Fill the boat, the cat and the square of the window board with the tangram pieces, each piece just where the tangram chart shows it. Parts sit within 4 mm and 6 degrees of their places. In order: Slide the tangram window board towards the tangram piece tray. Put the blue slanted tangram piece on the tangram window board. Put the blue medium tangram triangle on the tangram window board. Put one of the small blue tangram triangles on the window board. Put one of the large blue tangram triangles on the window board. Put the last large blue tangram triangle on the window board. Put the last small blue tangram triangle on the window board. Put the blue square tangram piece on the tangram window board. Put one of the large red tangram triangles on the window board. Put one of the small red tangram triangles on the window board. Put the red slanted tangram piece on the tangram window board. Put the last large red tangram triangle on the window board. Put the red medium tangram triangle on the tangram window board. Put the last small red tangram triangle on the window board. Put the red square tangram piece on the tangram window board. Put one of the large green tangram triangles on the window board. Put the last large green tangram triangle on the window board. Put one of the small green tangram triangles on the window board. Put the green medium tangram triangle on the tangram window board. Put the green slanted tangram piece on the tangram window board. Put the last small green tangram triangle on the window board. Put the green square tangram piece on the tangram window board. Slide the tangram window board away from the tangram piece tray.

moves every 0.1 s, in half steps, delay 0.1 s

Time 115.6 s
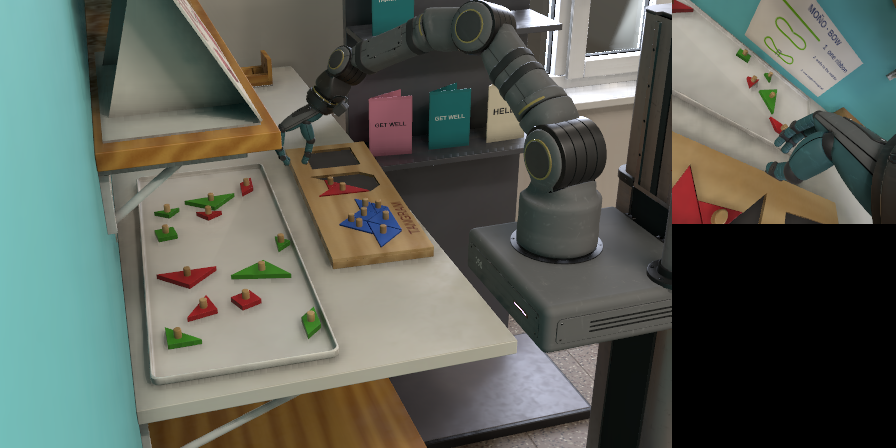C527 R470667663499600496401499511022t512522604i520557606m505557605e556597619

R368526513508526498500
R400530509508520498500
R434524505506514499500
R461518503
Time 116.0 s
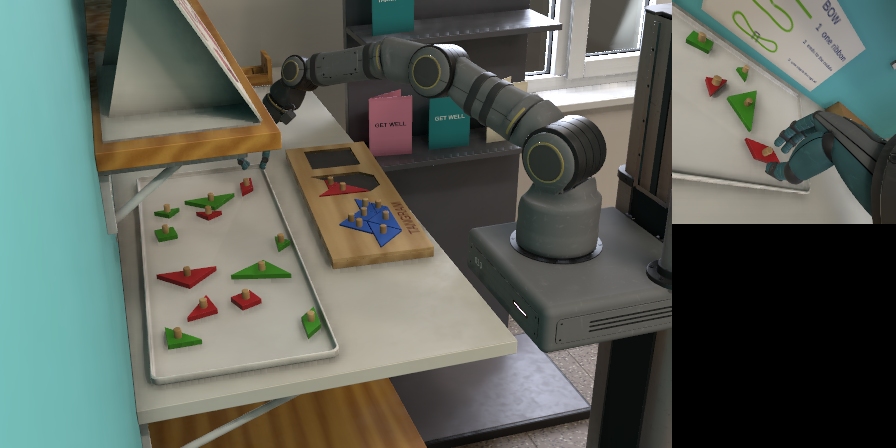C527 R454671665500600498403500523022t512522604i520557606m505557605e543610616

hold
R491504500
hold
hold
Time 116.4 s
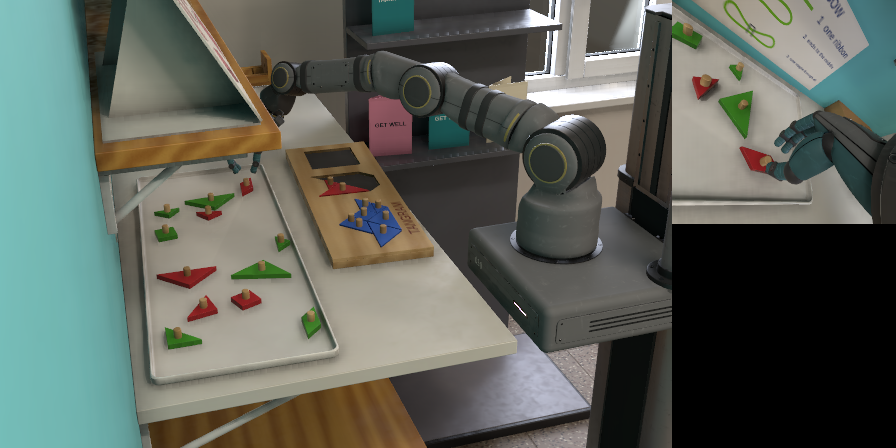C527 R450673665500600500403500525022t512522604i520557606m505557605e539618615

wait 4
R500498500
R501498502
hold
hold
hold
R502514499t500504500i500496500m500498501
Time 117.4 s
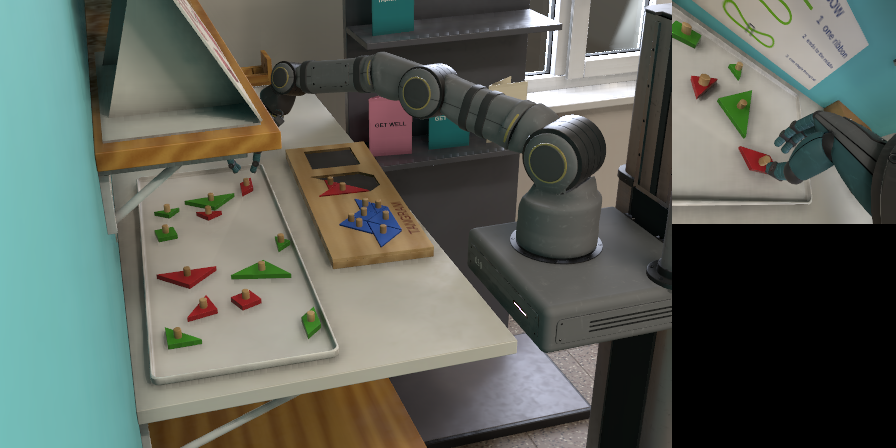C527 R450673665500600500403500525022t512522604i520557606m505557605e539619615

R504526498t500506500i500494500m500496501
R504536498i500494500m500495500
R502534499t500505500i500494500m500494500
R500524500t500504500i500494500m500494500
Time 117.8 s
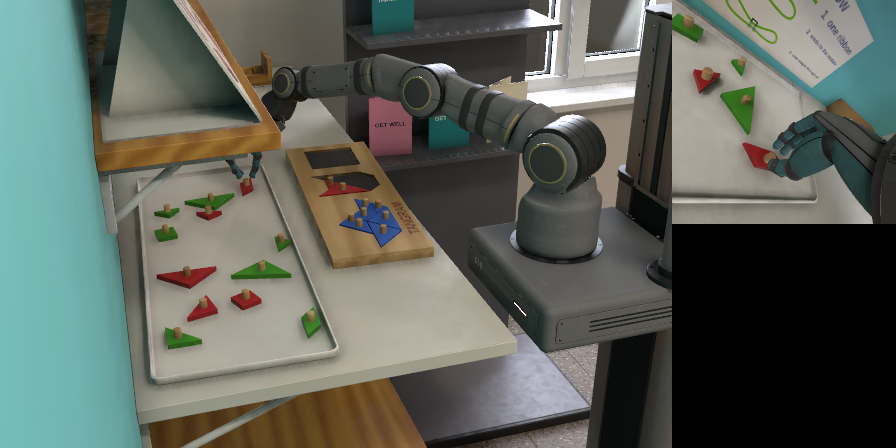C527 R451677665500600500403500525011t512528605i520551606m505552605e539619615

R500514500t500504500i500494500m500495500
Rt500505500i500493500m500494500
Rt500502499i500498499m500499499
Rm500499499
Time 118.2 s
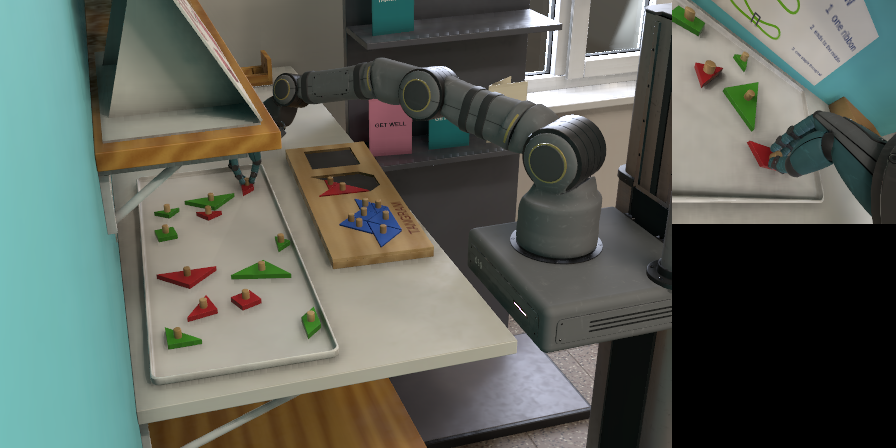C527 R451678665500600500403500525005t512529605i520546606m505548606e539620615

hold
Rt501502499
hold
hold
R499486498
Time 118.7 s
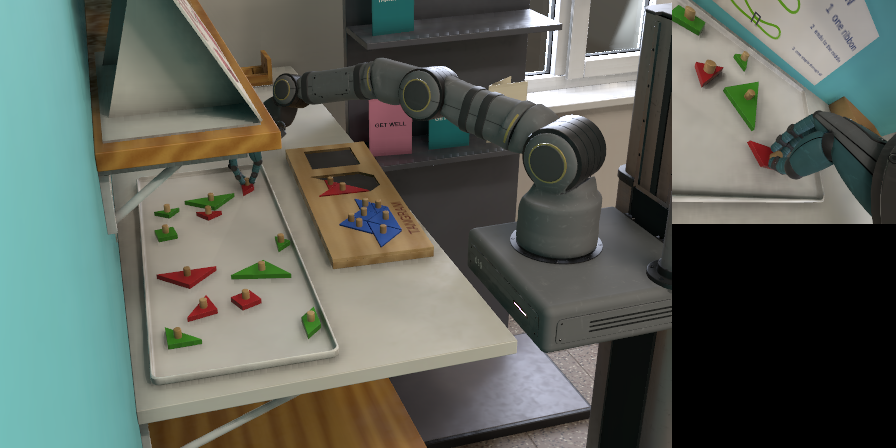C527 R451679665500600500403500525006t513529604i520547605m505548605e539620615

R502470499
R511454499
R528444498
R566444495
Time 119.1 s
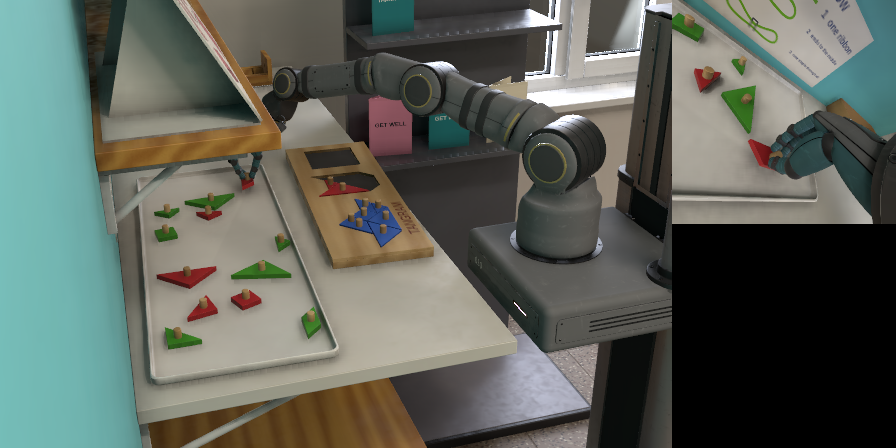C527 R451675665500600500403500525006t513529604i520547605m505548605e539618615

R607452491
R650466485
R679478480
R694490479499498498500
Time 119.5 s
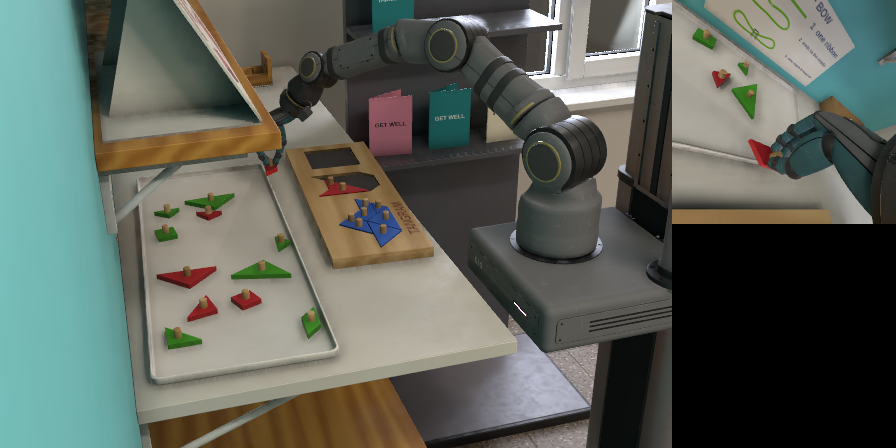C527 R471667664499600500403499525006t513529604i520547605m505548605e555594615

R701498478
R690508479499496498500
R673512481
R641516483
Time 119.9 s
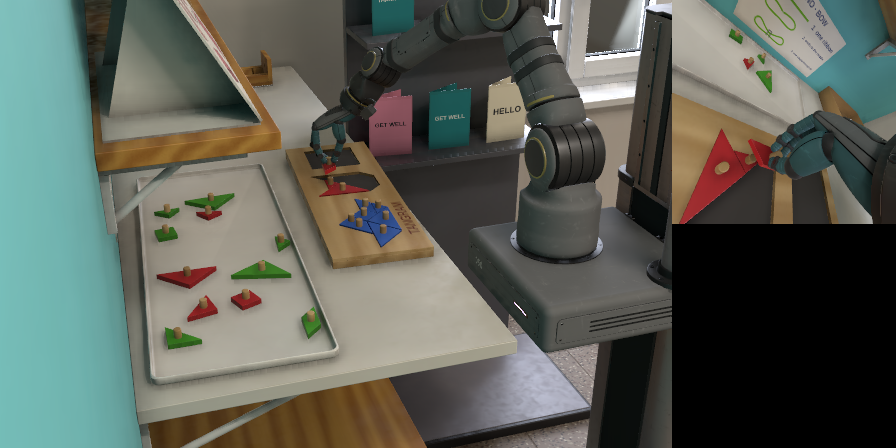C527 R500668661499600501403499524006t513529604i520547605m505548605e576581612

R606516489499498498500
R570512493
R540508496
hold
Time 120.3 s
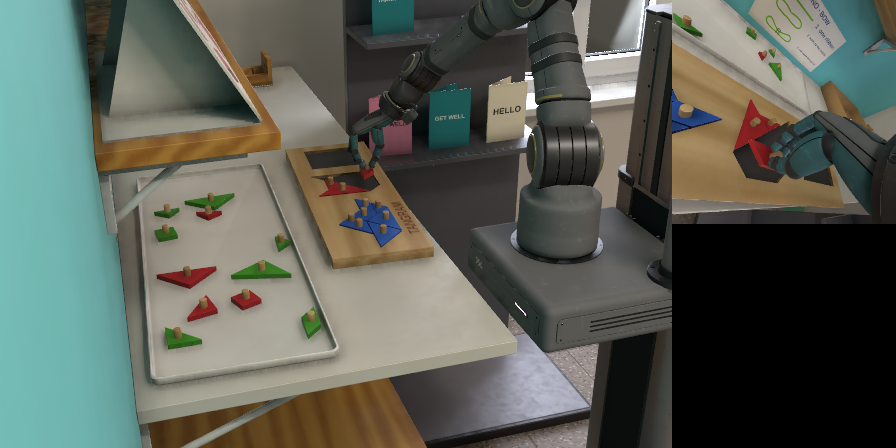C527 R513669660499600501403499523006t513529604i520547605m505548605e583578610

hold
hold
R500500500499500498500
hold
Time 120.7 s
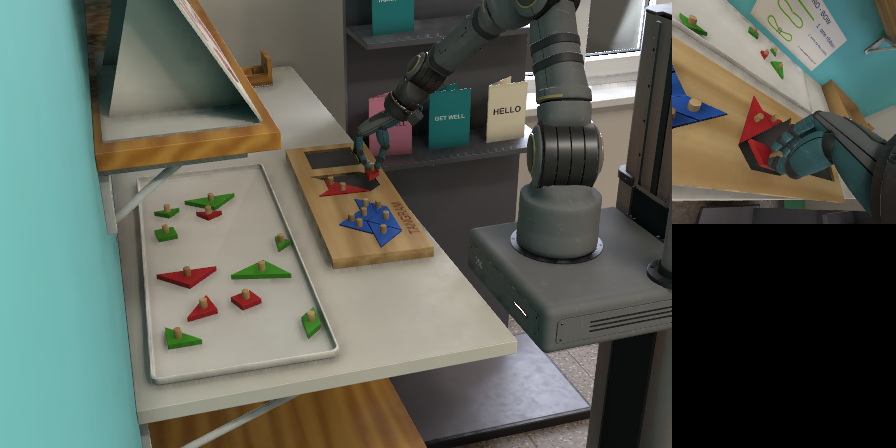C527 R515670660500600500403500523006t513529604i520547605m505548605e584578610

hold
hold
R496504497505494502500
R494508496511490504500
R493516495511490504500
